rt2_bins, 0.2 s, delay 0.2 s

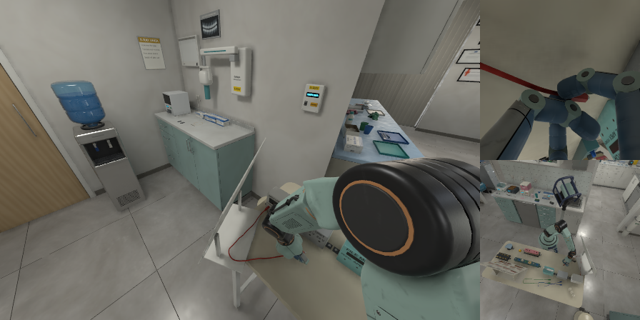R 413 30 883, 11 -39 -91, 27 -87 41, 14, tips 0 28 100, 8 1 127, -8 1 127. Base. Camera 64 217 1521, 85 7 -52, 8 -100 0

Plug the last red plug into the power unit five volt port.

0 142 129 128 129 128 161 255 128 128 128 128 128 128 128 128 128 128 128 128
